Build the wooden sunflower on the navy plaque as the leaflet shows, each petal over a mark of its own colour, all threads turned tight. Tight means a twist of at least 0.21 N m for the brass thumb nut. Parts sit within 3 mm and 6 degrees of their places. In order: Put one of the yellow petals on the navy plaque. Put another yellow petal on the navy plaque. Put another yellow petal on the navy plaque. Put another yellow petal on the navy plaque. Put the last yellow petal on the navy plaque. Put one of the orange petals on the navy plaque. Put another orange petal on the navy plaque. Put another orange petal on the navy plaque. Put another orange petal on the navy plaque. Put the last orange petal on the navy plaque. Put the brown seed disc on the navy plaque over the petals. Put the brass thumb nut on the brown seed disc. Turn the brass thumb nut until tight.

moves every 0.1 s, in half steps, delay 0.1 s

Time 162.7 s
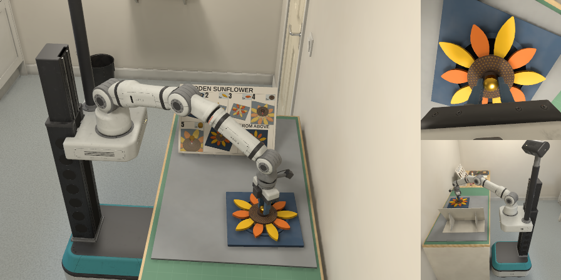C537 R563818562500600500524500403029e489731610

R503502499500610500500
R503502499500610500500
R501502498500610500500
R501502498500610500500
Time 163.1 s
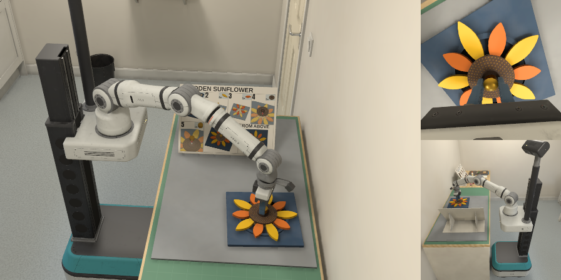C537 R563818562500600500447499415029e489731610

R501502498500610500500
R501502498500610500500
R501502498500610500500
R501502498500610500500
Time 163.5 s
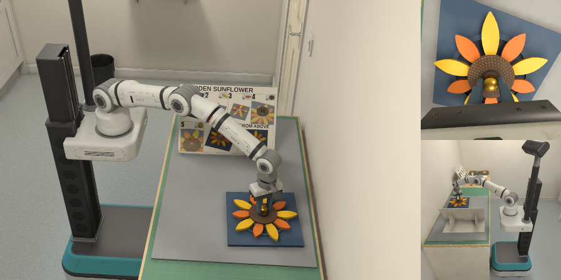C537 R563818562500600500402500480029e489731610

R501502498500612500500
R499502497500612500500
R499502497500610500500
R499502497502610501500
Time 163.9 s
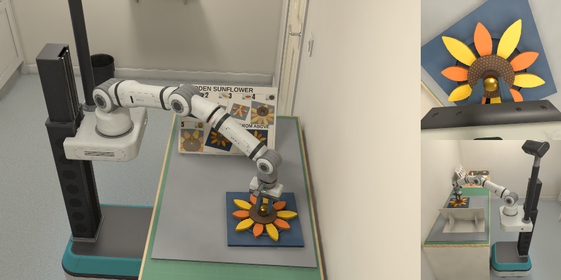C537 R563818562500600500418500557029e489731610

R499502497502610501500
R499502497500610500500
R499502497500610500500
R498502499500610500500
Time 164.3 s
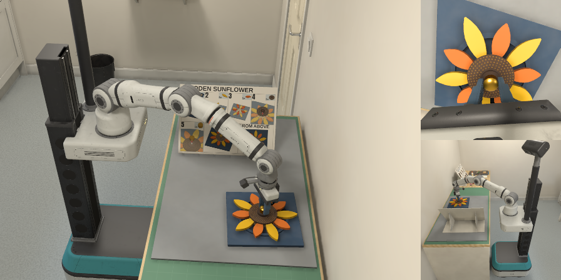C537 R563818562500600500474500597029e489732610

R498502499500586500500
R498502499500544500500
hold
hold
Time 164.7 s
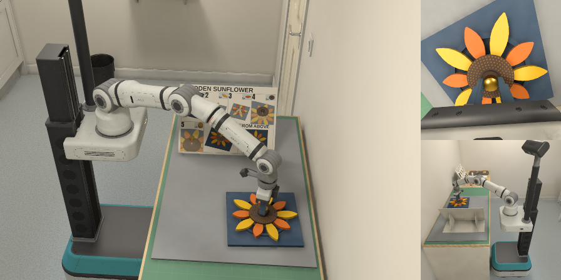C537 R563818562500600500533500595029e489731610

R498502499500498500510
R498502499500498500507
R500500500
hold
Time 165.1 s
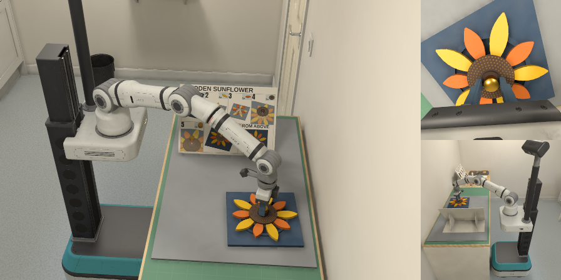C537 R563819562500600500533500594035e489732610

R500498500500492500500
R500500500500456500500
R500500500500416500500
R500500500500394500500
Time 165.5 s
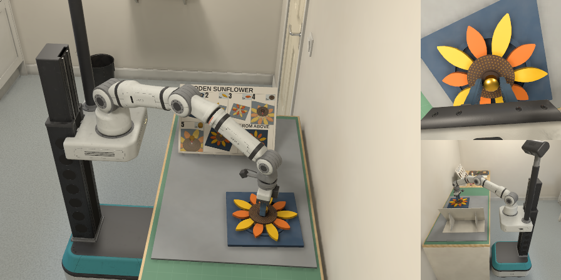C537 R563819562500600500512500599036e489732610

R500498500500390500500
R500498500500390500500
R500498500501390498500
R499500502500390500500
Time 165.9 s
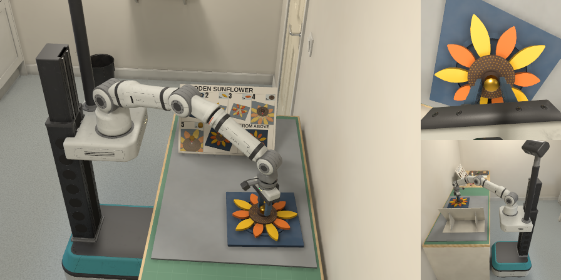C537 R563819562500600500437500578036e489732610

R498500499500390500500
R500500500500390500500
R500500500500390500500
R500500500500390500500
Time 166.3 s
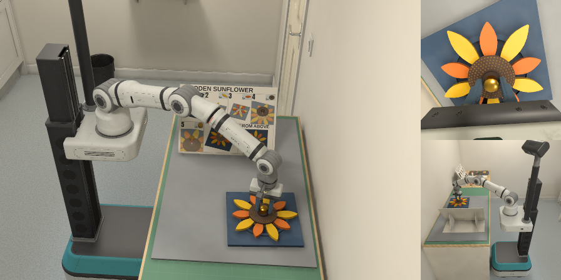C537 R563819562500600500400500508036e489732610

R500500500500390500500
R498500499500390500500
R498498499500390500500
R500498500500390500500
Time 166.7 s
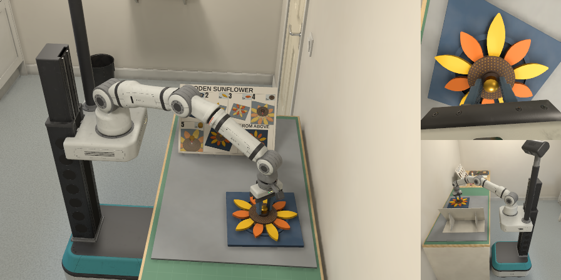C537 R563819562500600500419500442036e489732610

R500500500500390500500
R499500502500390500500
R499498502500390500500
R500498500500390500500
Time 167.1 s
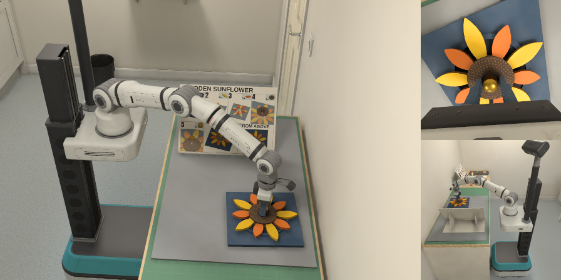C537 R563819562500600500496500400036e489732610

R500500500500392500500
R500500500501392498500
R500500500499390497500
R500500500498390499500
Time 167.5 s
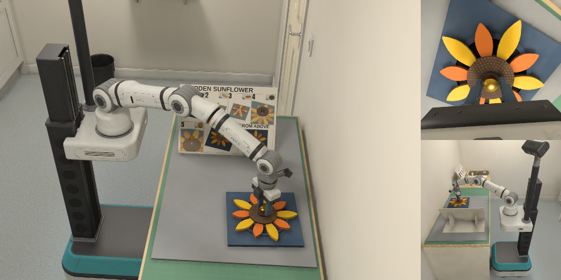C537 R563819562500600500569500427036e489731610

R500500500500390500500
R500500500500390500500
R498500499500398500500
R500498500500434500500
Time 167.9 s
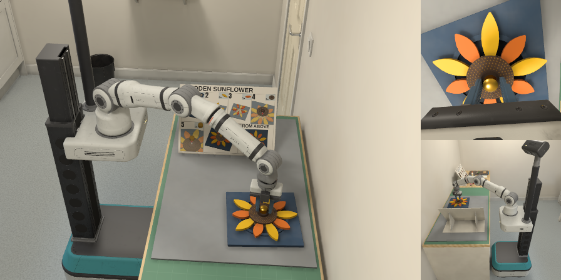C537 R563819562500600500600500499036e489732610

hold
hold
R498498499500500500485
hold
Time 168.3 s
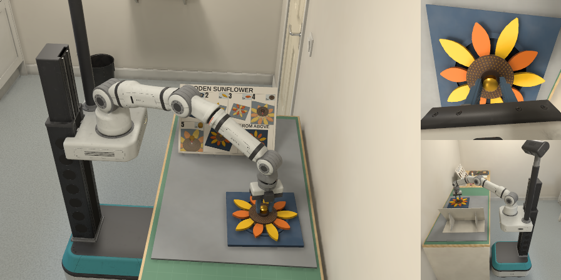C537 R563819562500600500598500519036e489732610

R500500500
hold
R500500500498508499500
R500500500498544499491
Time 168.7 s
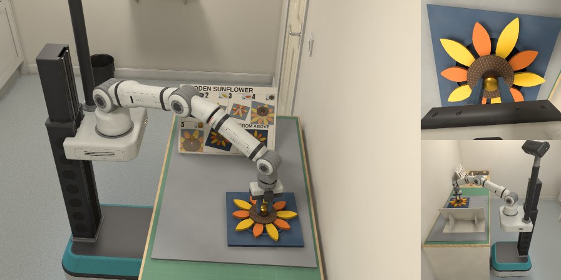C537 R563819562500600500598500518029e489732610

R500500500500582500500
R500500500500602500500
R502500501500606500500
R502500501500606500500
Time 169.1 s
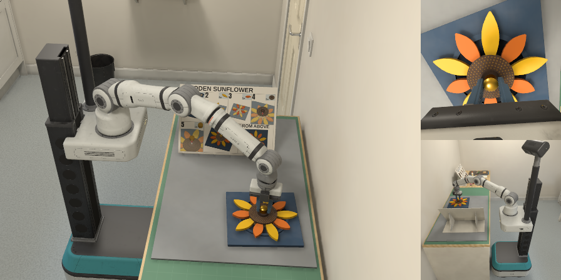C537 R563819562500600500592500460029e489731610

R502500501500606500500
R502500501500606500500
R502500501500606500500
R503500499500606500500
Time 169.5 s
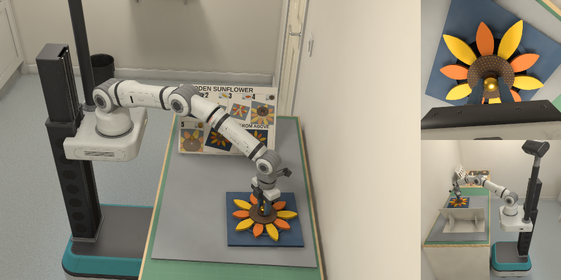C537 R563819562500600499538500407029e489731610

R503500499500606500500
R503500499500606500500
R503500499500606500500
R503500499500606500500
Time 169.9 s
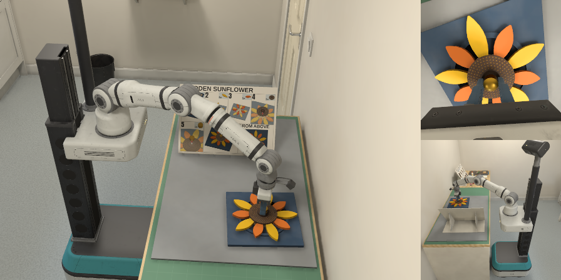C537 R563819562500600500462499407029e489731610

R504500497500606500500
R502500496500606500500
R502500496500608500500
R502500496500608500500
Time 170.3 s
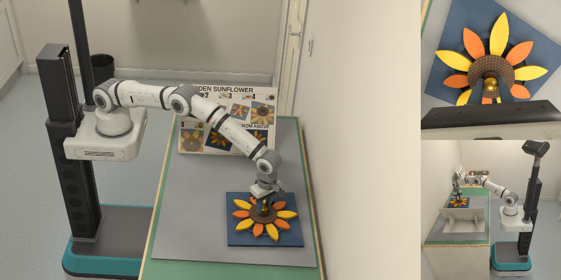C537 R563819562499600500412499452029e489732610

R502500496500606500500
R500500496500606500500
R500502496500606500500
R499502497500606500500
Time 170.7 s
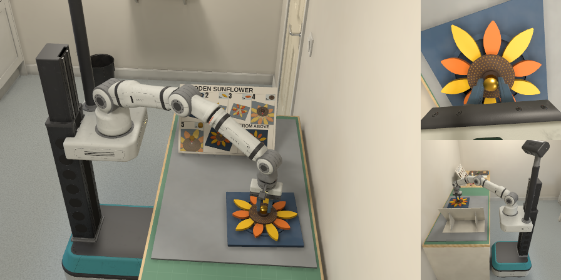C537 R563819562500600500407500537029e489732610

R499502497500604500500
R499502497500594500500
R499502497500582500500
R499502497500564500500
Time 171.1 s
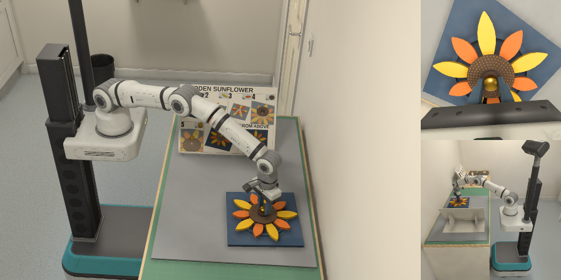C537 R563819562500600500447500585029e489732610

R498502499500548500500
R498500499500536500500
R498500499500526500500
R498500499500516500500
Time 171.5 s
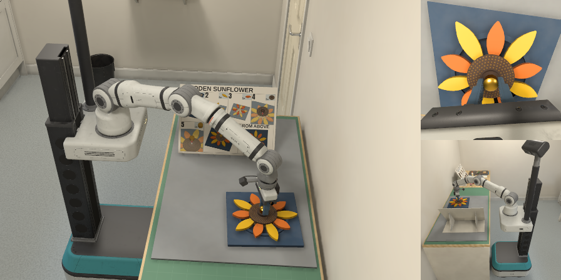C537 R563819562500600500481500598029e489732610

hold
hold
R498500499500502500511
hold
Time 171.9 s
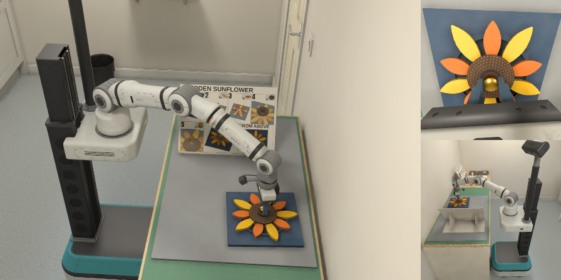C537 R563819562500600500487500599029e489732610

hold
hold
R500498500500502500520
R500486500
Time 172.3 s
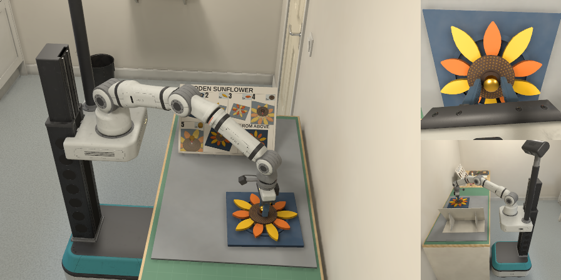C537 R563819562500600500488500599048e489731610

R500470500
R499450502
R493434505
R482422514
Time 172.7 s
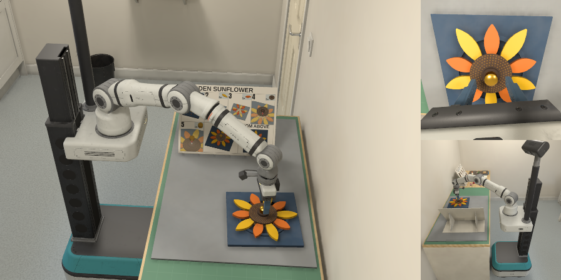C537 R562810562500600500488500599060e487726611

R470420521
R460428527
R455442527
R461460525
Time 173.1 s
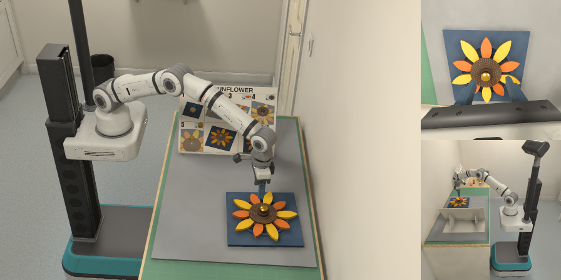C537 R555795567500600500488500599060e480709615

R468476520502500501500
R483488512
R494496504
hold
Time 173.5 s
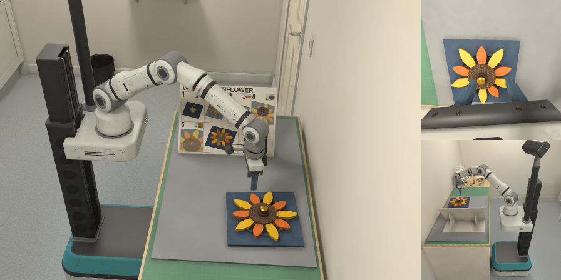C537 R550791570500600500488500599060e477703617

hold
hold
hold
hold
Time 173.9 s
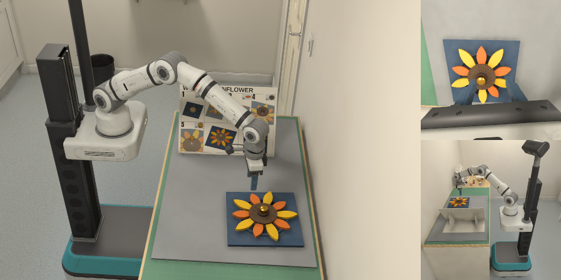C537 R550792570500600500488500599060e477703617

hold
hold
hold
hold
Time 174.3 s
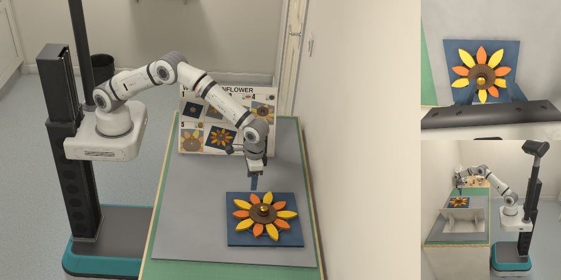C537 R550792570500600500488500599060e477703617

done
